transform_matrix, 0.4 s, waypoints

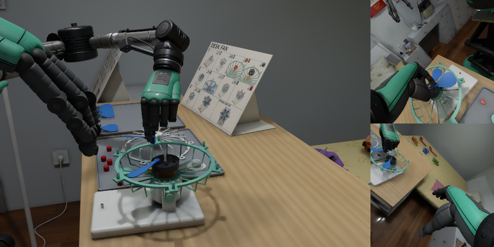R 420 -240 322, 0 0 -100, 91 42 0, 96, tips 15 -12 123, 21 106 124, 4 106 125, -13 107 122, -28 104 102. L 489 160 172, -10 -3 -100, 11 99 -4, 0, tips 15 -35 124, 16 -56 125, 7 -44 65, -10 -42 57, -22 -42 52. Base. Camera 574 -510 442, -2 94 -34, 100 2 -1
right matrix: -0.415 0.910 0.001 0.420 0.910 0.415 -0.003 -0.240 -0.003 0.000 -1.000 0.322; gripper: 0.096; thumb: 0.015 -0.012 0.123; index: 0.021 0.106 0.124; middle: 0.004 0.106 0.125; ring: -0.013 0.107 0.122; little: -0.028 0.104 0.102
left matrix: -0.990 0.106 -0.096 0.489 0.109 0.994 -0.027 0.160 0.093 -0.037 -0.995 0.172; gripper: 0.000; thumb: 0.015 -0.035 0.124; index: 0.016 -0.056 0.125; middle: 0.007 -0.044 0.065; ring: -0.010 -0.042 0.057; little: -0.022 -0.042 0.052
base: 0.000 0.000 0.000

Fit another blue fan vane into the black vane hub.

right matrix: -0.416 0.910 0.000 0.420 0.909 0.416 -0.002 -0.239 -0.002 -0.001 -1.000 0.322
left matrix: -0.950 0.297 -0.102 0.496 0.299 0.954 -0.012 0.145 0.093 -0.042 -0.995 0.147; thumb: 0.015 -0.041 0.123; index: 0.017 -0.049 0.123; middle: 0.007 -0.044 0.066; ring: -0.010 -0.041 0.058; little: -0.021 -0.042 0.052
